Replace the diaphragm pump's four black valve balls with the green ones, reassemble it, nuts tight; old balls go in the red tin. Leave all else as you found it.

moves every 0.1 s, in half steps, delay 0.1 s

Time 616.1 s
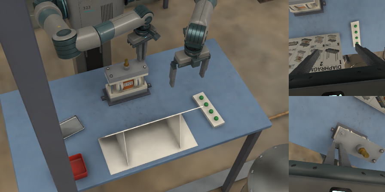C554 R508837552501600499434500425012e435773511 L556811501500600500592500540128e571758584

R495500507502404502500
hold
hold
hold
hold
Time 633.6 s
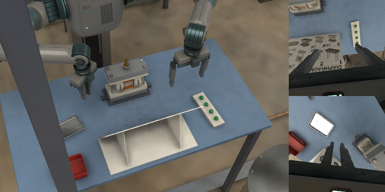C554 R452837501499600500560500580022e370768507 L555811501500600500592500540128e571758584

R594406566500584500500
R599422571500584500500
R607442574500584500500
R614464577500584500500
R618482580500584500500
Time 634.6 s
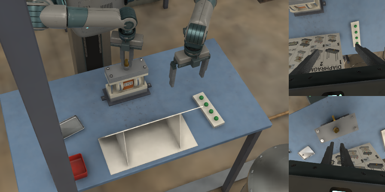C554 R495819529499600500598501481022e411742521 L556811501500600500592500540128e571758584

R594544564500574498500
R566572546500556498500
R535586527500534498500
R512584512
R499570504
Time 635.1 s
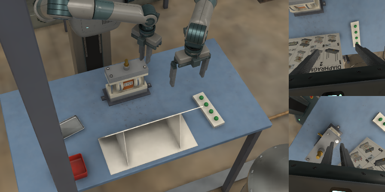C554 R513829542499600500579501439022e431740530 L556811501500600500592500540128e571758584

R496548501
hold
hold
hold
hold
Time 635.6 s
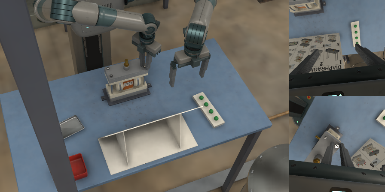C554 R513839542500600500578500437022e434743528 L556811501500600500592500540128e571758584

hold
hold
hold
R496498501
R494500501
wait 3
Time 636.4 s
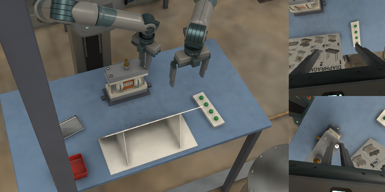C554 R513839542500600500578500437022e433743528 L556811501500600500592500540128e571758584

hold
R498498502500500500484
hold
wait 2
R498498502500476500500
R498498502500434500500
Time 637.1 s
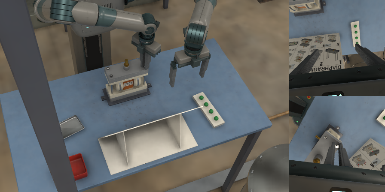C554 R513839542500600500579500439012e433743528 L556811501500600500592500540128e571758584

R496498501500392500500
R498498502500368500500
R498498502500360500500
R498498502502358500500
R498498502502358500500e499556462
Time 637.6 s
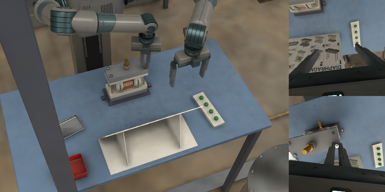C554 R513839542500600500600500509012e433751522 L556811501500600500592500540128e571758584

R498498502502358500500
R498498502502358500500
R500498502502358498500
R500498502502356500500
R500498502502356498500
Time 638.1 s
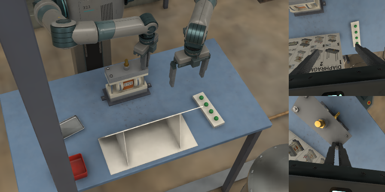C554 R513839542499600499546501589012e433761515 L556811501500600500592500540128e571758584

R499498504502358500500
R499498504502358500500e505546482
R499498504502358500500
R499498504502356500500
R499498504502356500500
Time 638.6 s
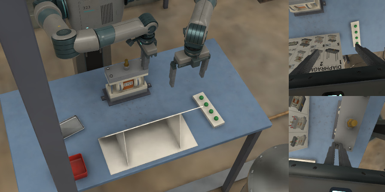C554 R513839541500600499441501581012e434772511 L556811501500600500592500540128e571758584

R499498506502356500500
R499498506504358501500
R499498506502358500500e509538491
R499498506502358500500
R499498506502356500500
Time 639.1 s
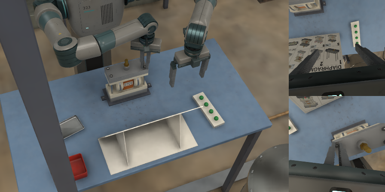C554 R513839541500600499400500504012e435779509 L556811501500600500592500539128e571758584

R497498506502356502500
R497498506502356502500
R497498506502358502500
R497498506502358500500
R497498506502382500500
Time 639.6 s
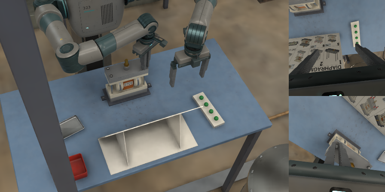C554 R513839541500600500452500413012e437787507 L556811501500600500592500540128e571758584

R497498506502424500500
R497498506500464500500
hold
hold
hold
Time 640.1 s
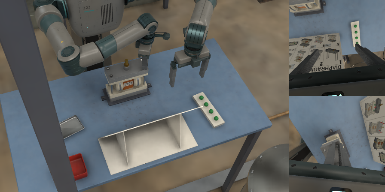C554 R513839541500600500483500401012e438789507 L556811501500600500592500540128e571758584

R497498506500500500510
hold
hold
hold
R496498499500508500500e492488499
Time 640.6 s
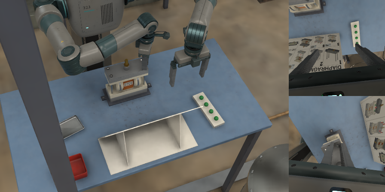C554 R513838542500600500484500401022e438789507 L556811501500600500592500540128e571758584

R496498499500546500500e487456504
R496498499500590500500
R496498501500624500500e487448508
R498498502500638500500
R498498502500642500500
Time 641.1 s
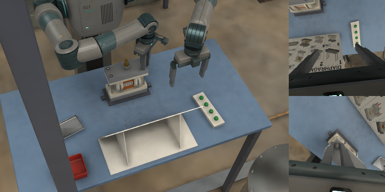C554 R513839542500600500440500420022e436782508 L556811501500600500592500540128e571758584

R498498500500642498500
R498498502500642498500
R496498501500642498500e491464509
R496498501500640500500
R496498501500640500500e495474507
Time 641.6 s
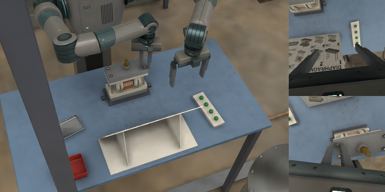C554 R513839542500600500400500507022e435775510 L556811501500600500592500539128e571758584

R498498502500640500500
R498498502498640500500
R498498500498642500500
R498496502498642500500
R498496502498644498500
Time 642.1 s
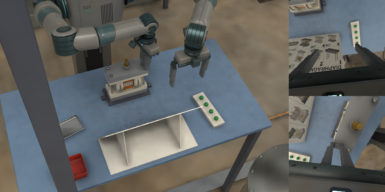C554 R513839542499600500460500592022e434766513 L556811501500600500592500540128e571758584

R498498502500644498500e495456521
R496498501500644498500
R496498501500642500500
R496496501498642500500
R498498500498642500500
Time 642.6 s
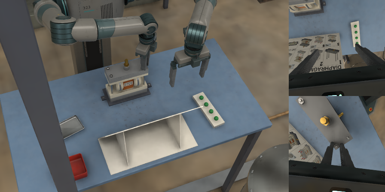C554 R513839542500600500548500588022e433758517 L556811501500600500592500540128e571758584

R498498500498644500500
R498498500500644498500e503448539
R496496501500644498500
R496496501500642500500
R496496501500642500500
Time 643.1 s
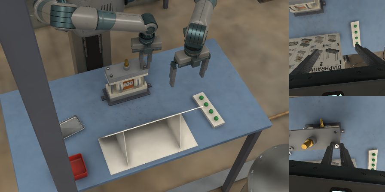C554 R513839542500600500600500506022e433747525 L556811501500600500592500540128e571758584

R498498500500638500500
R498498500498602500500
R498498502498560500500
hold
R496498501500506500484
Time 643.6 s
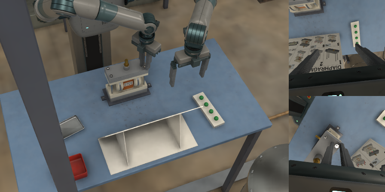C554 R513839542500600500578500437022e434738534 L556811501500600500592500540128e571758584

hold
hold
hold
R496498501500494500500
R496498501500460500500
R496498501500416500500
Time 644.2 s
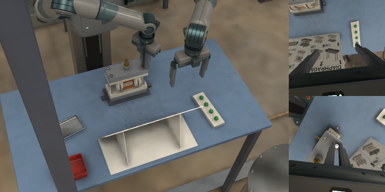C554 R513839542500600500577500436012e434738534 L556811501500600500592500540128e571758584

R496498501500380500500
R498498502502364500500
R498498502502360500500
R498498502502358500500
R498498502502358500500e498558455
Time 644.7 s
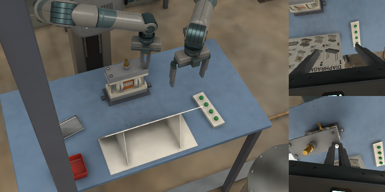C554 R513838542500600500600500506012e433746525 L556811501500600500592500540128e571758584

R498498502502356500500
R498498502502356500500
R500498502502356500500
R500498502502358500500
R500498502502358498500e502554472
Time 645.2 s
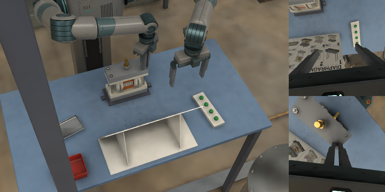C554 R512838542499600500548501588012e433757517 L556811501500600500592500539128e571758584

R499498504502358498500
R499498504502356498500
R499500504502356498500
R499500504502356500500
R499500506502358500500e508546483
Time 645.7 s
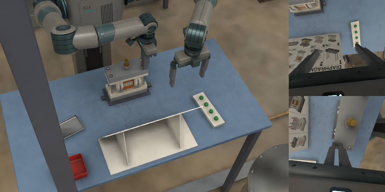C554 R512838541500600499452500588012e433767512 L556811501500600500592500540128e571758584

R499500506502358500500
R499500506502356500500
R499500506502356500500
R499500506502356500500
R499500506502356500500
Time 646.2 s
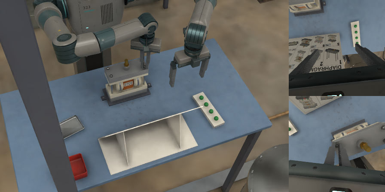C554 R513838541500600499400500506012e435776509 L556811501500600500592500540128e571758584

R497500506502356500500e509536493
R497500506502356500500
R497500506502356502500
R497500506502362502500
R497500506500398502500
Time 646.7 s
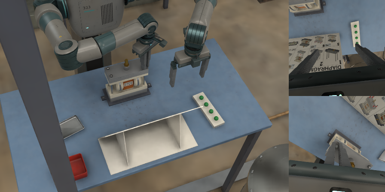C554 R513838541500600500441500419012e436783508 L556811501500600500592500540128e571758584

R497500506500440500500
hold
hold
hold
hold
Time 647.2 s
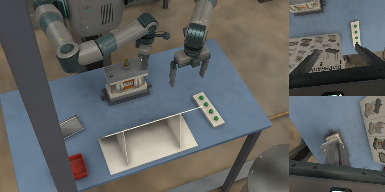C554 R513838541500600500484500401012e437786507 L556811501500600500592500540128e571758584

R495500505502502500510
hold
hold
R498498502500500500500
R498498502500520500500
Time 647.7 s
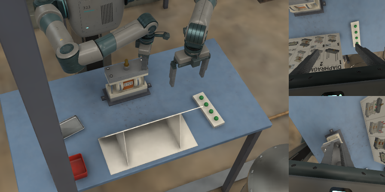C554 R513838542500600500483500401022e437786507 L556811501500600500592500540128e571758584

R498498502498562500500
R498498502498604500500
R498498502498630500500e493468505
R496498499500640500500
R496498501500642498500
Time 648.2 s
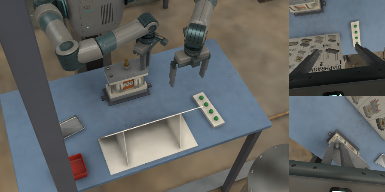C554 R513838542500600500434500425022e437783508 L556811501500600500592500539128e571758584

R496498499500644498500
R498498502500644498500
R498496502500644500500e493464509
R498498502500642500500
R498498502500642500500
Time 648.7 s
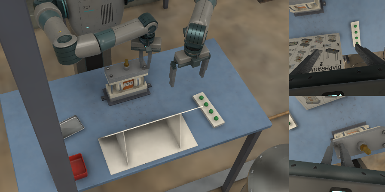C554 R513838542500600500403500525022e435774510 L556811501500600500592500540128e571758584

R498498502500642500500
R498498502498644498500e494460515
R496498501498644500500
R496498501498644500500
R496496501500642498500e495456520
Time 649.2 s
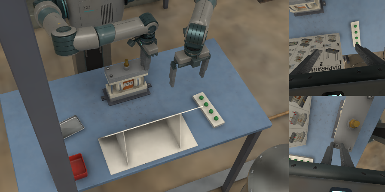C554 R513839542499600500460500592022e434768512 L556811501500600500592500540128e571758584

R498496502500642498500
R498496500500642498500
R498498500500644500500
R498498500500644500500
R498498502498644500500e501448535
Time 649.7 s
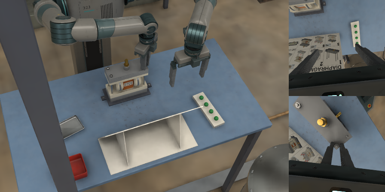C554 R513838542500600500556500583022e433758517 L556811501500600500592500540128e571758584

R496498501498644500500
R496498501498642500500
R496498501500642500500
R498498502500642500500
R498496500500644500500e511446552
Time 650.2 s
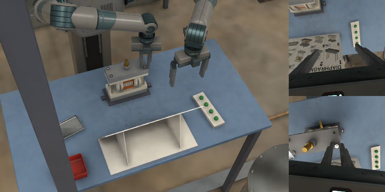C554 R513839542500600500600500497022e433747525 L556811501500600500592500540128e571758584

R498496500498624500500
R498496500498582500500
hold
R496498501
R496500501500502500485
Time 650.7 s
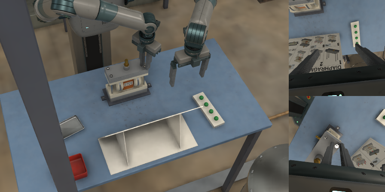C554 R513838542500600500577500436022e435738534 L556811501500600500592500540128e571758584

hold
hold
R498498502
R498498502500478500500
R498498502500438500500
R498498502500396500500
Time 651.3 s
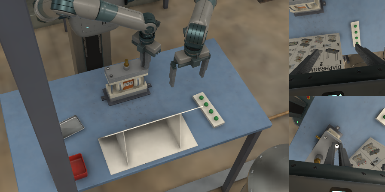C554 R513838542500600500578500437012e435738533 L556811501500600500592500540128e571758584

R498498502502370500500
R498498502502360500500
R498498502502358500500
R498498502502356498500
R498498502502356498500
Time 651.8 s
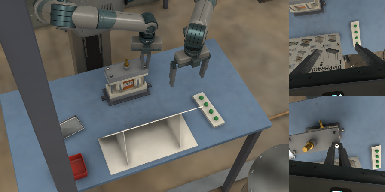C554 R513838542499600499597501526012e433750522 L556811501500600500592500540128e571758584

R498498502502356498500e498560459
R498498502502358500500
R500498502502358500500
R499498504502358500500
R499498504502356500500
